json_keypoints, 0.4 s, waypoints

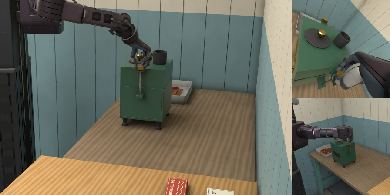R 470 -254 270, 0 0 -100, 84 54 0, 14, tips 22 27 103, 20 51 104, 5 56 105, -8 36 47, -18 35 43. Base. Camera 512 -1968 683, -1 95 -30, 100 2 3
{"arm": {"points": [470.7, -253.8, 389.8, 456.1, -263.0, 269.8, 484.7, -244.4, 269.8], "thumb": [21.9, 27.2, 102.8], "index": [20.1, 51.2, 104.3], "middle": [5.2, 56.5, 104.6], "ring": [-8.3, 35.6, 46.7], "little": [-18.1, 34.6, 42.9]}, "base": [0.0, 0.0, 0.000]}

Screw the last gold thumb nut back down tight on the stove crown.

{"arm": {"points": [472.8, -257.4, 388.5, 463.7, -262.5, 268.5, 480.8, -252.1, 268.5], "thumb": [16.8, 48.0, 93.6], "index": [17.6, 41.6, 100.2], "middle": [4.2, 44.0, 99.5], "ring": [-8.4, 35.1, 47.0], "little": [-17.6, 34.2, 43.3]}, "base": [0.0, 0.1, 0.000]}
